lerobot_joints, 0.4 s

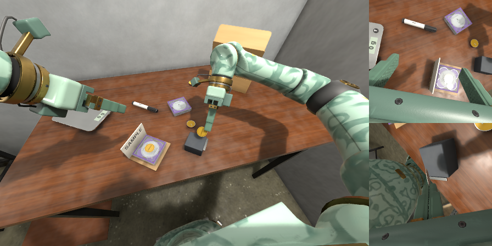R joints 88 49 -66 107 -101 122 -29, 428 -169 102, -53 39 -75, 54 -53 -65, 0. L joints 114 48 -74 130 -126 92 18, 513 104 210, 45 -37 -81, -63 -78 1, 104. Torso joints 152. Base. Camera 229 -23 424, 59 -19 -79, -31 -95 0
{"right_j1.pos": 87.9, "right_j2.pos": 49.4, "right_j3.pos": -66.5, "right_j4.pos": 106.7, "right_j5.pos": -100.9, "right_j6.pos": 121.5, "right_j7.pos": -28.9, "right_grip.pos": 0, "left_j1.pos": 114.3, "left_j2.pos": 48.2, "left_j3.pos": -74.4, "left_j4.pos": 129.5, "left_j5.pos": -125.8, "left_j6.pos": 91.6, "left_j7.pos": 17.9, "left_grip.pos": 94, "t1.pos": 151.8, "forward.pos": 0.0, "left.pos": 0.0, "turn_left.pos": 0.0}

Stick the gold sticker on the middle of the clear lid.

{"right_j1.pos": 89.7, "right_j2.pos": 43.9, "right_j3.pos": -64.6, "right_j4.pos": 94.1, "right_j5.pos": -103.8, "right_j6.pos": 117.2, "right_j7.pos": -18.7, "right_grip.pos": 0, "left_j1.pos": 114.3, "left_j2.pos": 48.2, "left_j3.pos": -74.4, "left_j4.pos": 129.5, "left_j5.pos": -125.8, "left_j6.pos": 91.6, "left_j7.pos": 17.9, "left_grip.pos": 94, "t1.pos": 151.7, "forward.pos": 0.0, "left.pos": -0.1, "turn_left.pos": 0.0}
